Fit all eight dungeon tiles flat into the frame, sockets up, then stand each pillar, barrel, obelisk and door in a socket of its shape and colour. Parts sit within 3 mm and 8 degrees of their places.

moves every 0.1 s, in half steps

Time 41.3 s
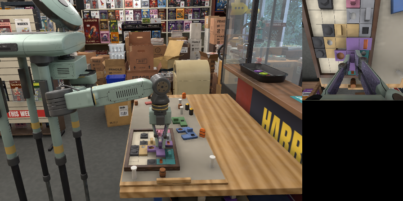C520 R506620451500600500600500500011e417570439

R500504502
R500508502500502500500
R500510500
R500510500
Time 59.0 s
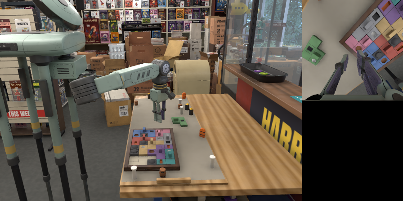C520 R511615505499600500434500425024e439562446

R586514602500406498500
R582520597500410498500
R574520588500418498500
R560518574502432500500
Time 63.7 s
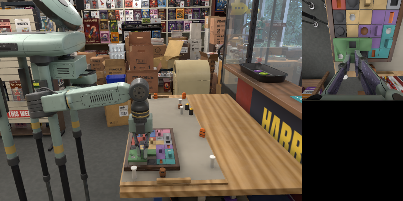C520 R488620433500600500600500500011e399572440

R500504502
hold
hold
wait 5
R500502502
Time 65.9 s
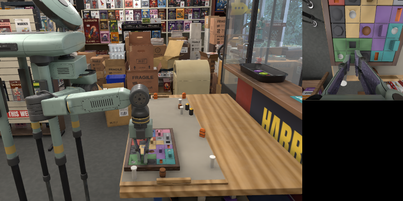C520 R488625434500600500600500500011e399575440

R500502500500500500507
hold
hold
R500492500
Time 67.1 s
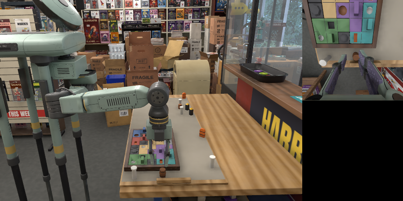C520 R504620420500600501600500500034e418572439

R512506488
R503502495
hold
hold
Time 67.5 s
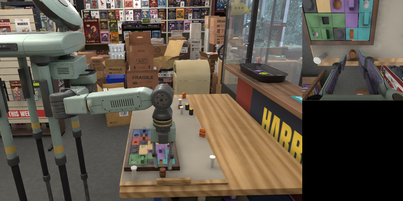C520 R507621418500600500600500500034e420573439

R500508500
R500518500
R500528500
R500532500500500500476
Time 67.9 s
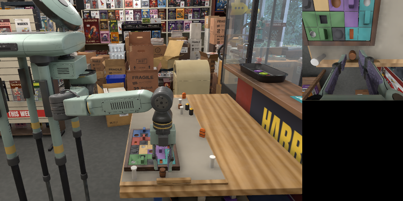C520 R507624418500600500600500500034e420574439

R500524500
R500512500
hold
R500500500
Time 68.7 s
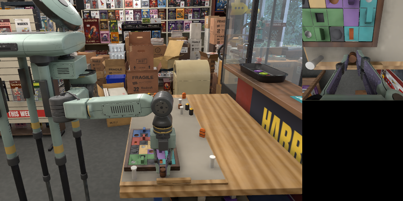C520 R507626418500600500600500500021e420575439

R492450528
R484446555
R475450591
R467468616
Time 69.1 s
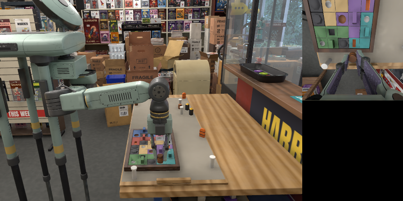C520 R504616428500600499600500500021e415570439

R464500621
R466526610
R477536576
R488526542
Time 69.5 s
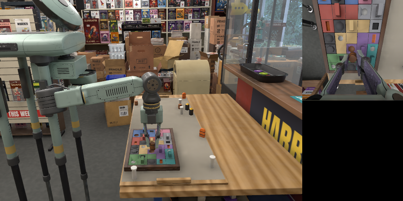C520 R498619449500600499600500500021e409569440

R496514517
hold
hold
R500500500
hold
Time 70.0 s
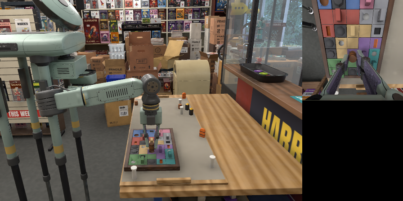C520 R497620451500600500600500500021e408570439

R500504500
R500508500
R500510500
R500510500
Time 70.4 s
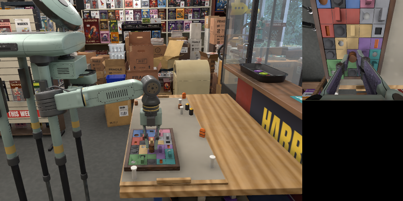C520 R497622451500600500600500500021e408571439

R500510500
R500510500
R500508500
R500508500
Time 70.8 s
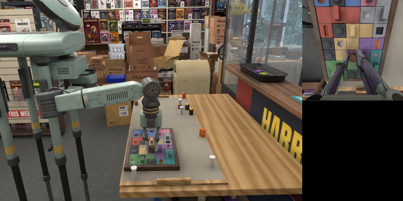C520 R497624451500600500600500500021e408572439

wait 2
R500502500
hold
R500502500500500500510
R500502500500500500507
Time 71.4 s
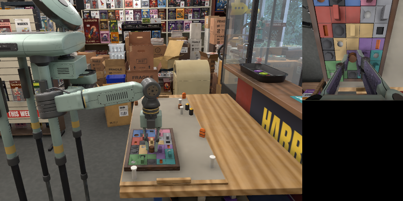C520 R497624451500600500600500500021e408572439

hold
hold
R500496500
R500484500
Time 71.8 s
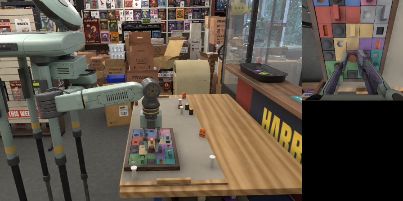C520 R497624451500600500600500500028e408572439

R500468502
R502454510
R508446525500502500506
R521450557500504500500
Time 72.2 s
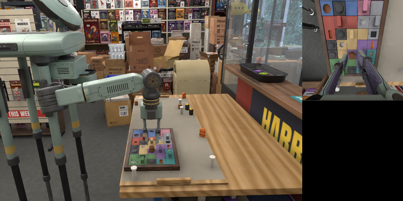C520 R498614455500600500600500499030e409568440

R534460590500504500500
R543476621500506500500
R547492636500508500500
R550500642500508500500
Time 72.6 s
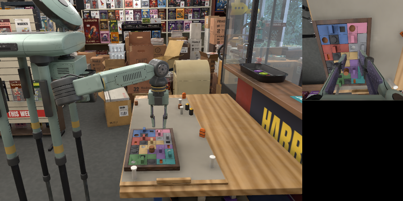C520 R507610479500600499600500494034e423561442

R550502642502508500500
R550500644502508500500
R550500642502508500500
R550500642502508500500e621506550
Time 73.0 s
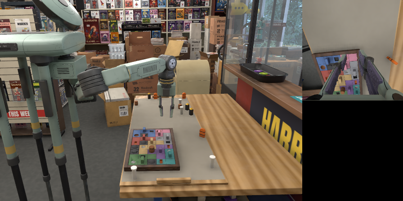C520 R517610508500600499599500488034e445556450

R550500640502508500500e618512557
R550500640502508498500
R550502642500510498500
R550508640500508498500
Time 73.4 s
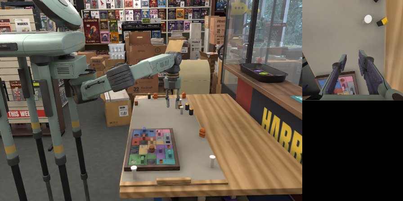C520 R526610534500600499599500483034e468556465

R551514638502508500500
R552520640502508500500
R549524638502508498500
R546526629502508498500
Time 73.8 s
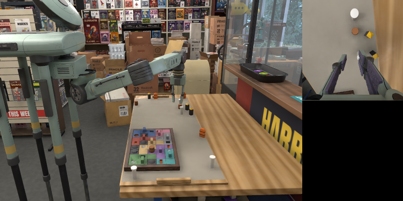C520 R537615566499600500597501477034e487556488

R539524609502506498500
R530518574500504498500
R518510540
R508504513502502498500
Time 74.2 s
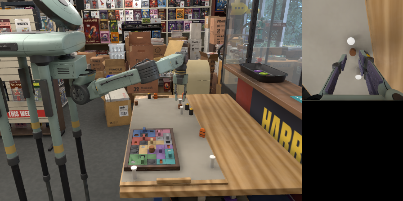C520 R542618579499600499597500474034e494559503

hold
hold
hold
hold
hold
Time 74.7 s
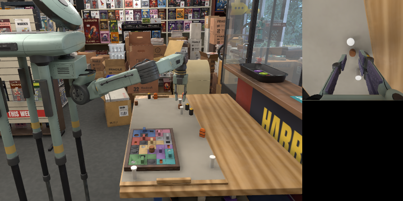C520 R542618580500600500596500474034e494559503

R502512500
R502526500
R500542500
R500546500500500500476
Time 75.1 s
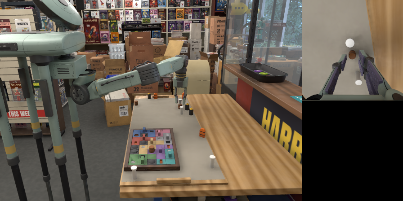C520 R542624580500600500596500474034e495561503

R500536500
R500516500
R500504500
hold
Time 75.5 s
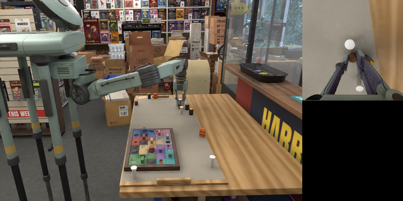C520 R542627580500600500596500474021e495563503

hold
R500486498
R497468492
R490450475500498500500
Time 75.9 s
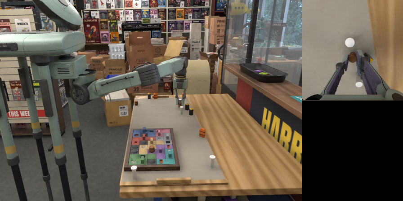C520 R542624579500600500596500474021e495562502

R478442451500494500500
R463448417500492500500
R453458390500490500500
R447476377500490502500
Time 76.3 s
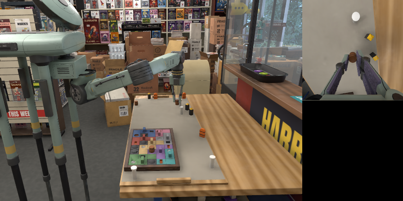C520 R534613561501600501598499479021e487556488

R446490371498488502500
R444500369498488502500
R444504371498488502500
R444508373498488502500
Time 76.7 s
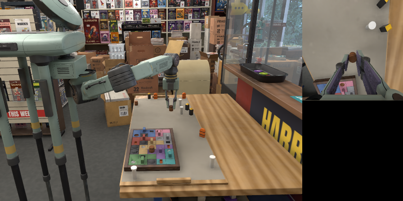C520 R523613535501600500599499488021e470556466

R444514373498488502500
R444520371500488502500
R446524375500490502500
R450526382500490502500
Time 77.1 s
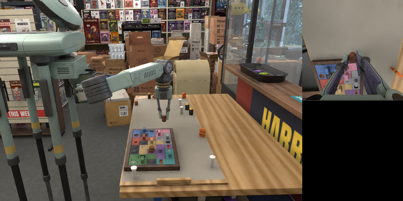C520 R512617509501600501600499495021e448562449

R456524399498490502500
R469520430
R484510462
R494504485498498500500
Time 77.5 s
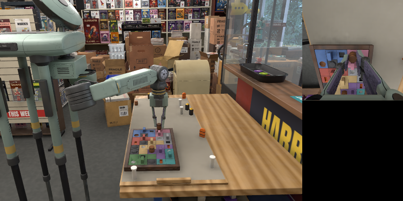C520 R506620497500600500600500499021e434567443

hold
R500500500500500500500
hold
R500502502
R500504502
R500508502
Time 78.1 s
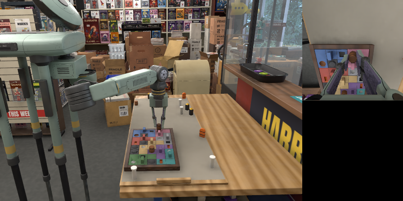C520 R506621497500600500600500500021e434567443

R500508500
R500510500
R500510500
R500510500
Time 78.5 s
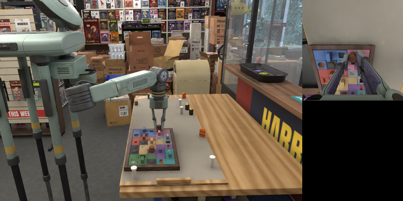C520 R506623497500600500600500500021e434568443

R500510500
R500510500
hold
hold
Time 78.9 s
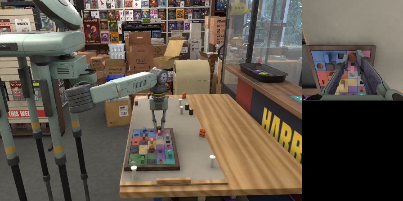C520 R506624497500600500600500500021e434568442

R500502500500500500510
R500502500500500500507
hold
R500500500
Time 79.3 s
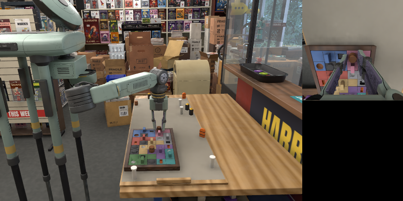C520 R506624497500600500600500500028e434569442

R500498500
R500488500
R500474502
R497462509
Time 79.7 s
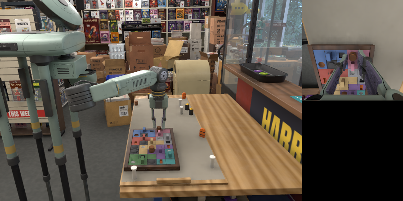C520 R506622497500600500600500500028e434567443

R493460521500500500506
R484470551
R474486583
R466498608
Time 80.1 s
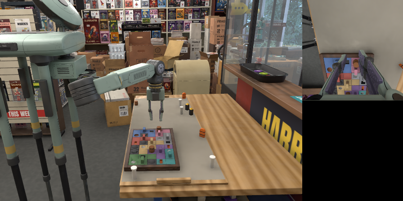C520 R502616509500600500600500500034e438563445

R462500619
R459500626
R459500626e584486546
R459500630e597498554
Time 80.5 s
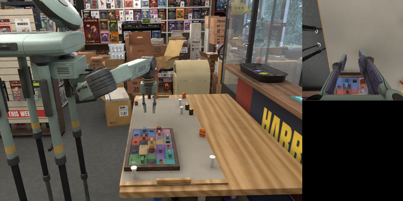C520 R494616535500600499600500500034e452557453

R459500628e601498567
R457500628e607506579
R457502628e603500593
R460506625e601510602
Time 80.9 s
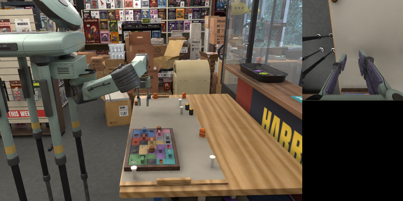C520 R485616561500600499600500500034e473557469

R461508625e593508615
R459514628e582502625
R461516627e575516632
R463516617e562524628
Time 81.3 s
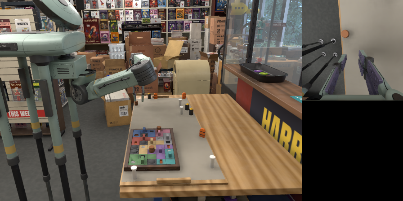C520 R477619587500600499600500500034e491558494

R467516604e542512613
R478512570e519498574
R488506538
R496502513
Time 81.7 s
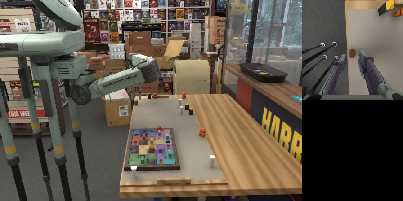C520 R473621599500600499600500500034e496559512

hold
hold
R502500500
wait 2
R500508500
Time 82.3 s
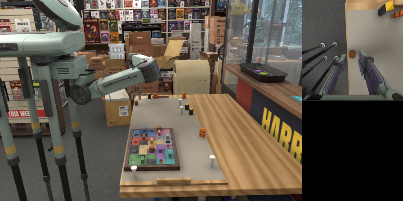C520 R473621599500600500600500500034e496559512

R500518500
R500528500
R500530500500500500476
R498522500
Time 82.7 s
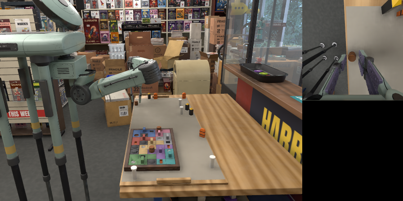C520 R473626599500600500600500499033e497561513

hold
R500502500
hold
hold
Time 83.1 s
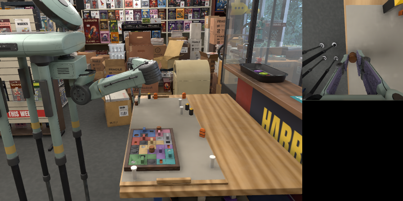C520 R473627600500600500600500500021e497562513

R500484498
R501468492500502500500
R501452469500512500500
R503446441500524500500
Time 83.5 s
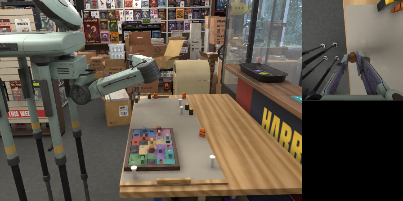C520 R473620596500600500600500494021e496559509

R506448404500538500500
R511458375500550500500
R517478362500558502500
R527492360498560502500
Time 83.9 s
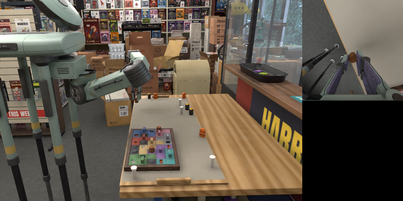C520 R475613574501600501594500465021e484556483

R540500362498560502500e407526369
R549502357498560500500
R547502347498562500500
R536502339498562500500
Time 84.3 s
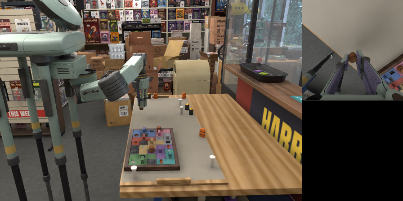C520 R485613541500600501567501426021e462562457

R517506335498560500500
R499514332498560500500
R479522339498560500500
R469526351498560500500
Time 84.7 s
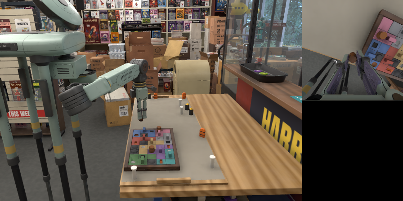C520 R484615512500600501536501407021e430569441

R470526369496556501500
R479524388496548501500e383492500
R492518424498532500500e424476508
R497510454498518500500
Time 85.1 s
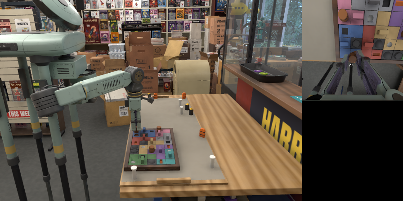C520 R480620490500600500503500400021e405570440

R501504482500508500500
hold
R500500500500500500500
R500500500
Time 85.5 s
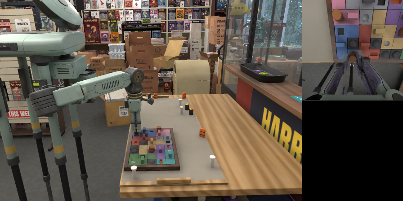C520 R480620487500600500500500400021e404570440

R500502500
R500504500
R500506500498500500500
R500508500
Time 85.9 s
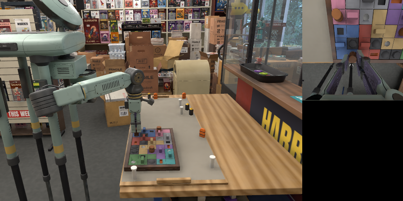C520 R480621487500600499500499400021e404570440

R500510500
R500510500
R500510500
R500510500
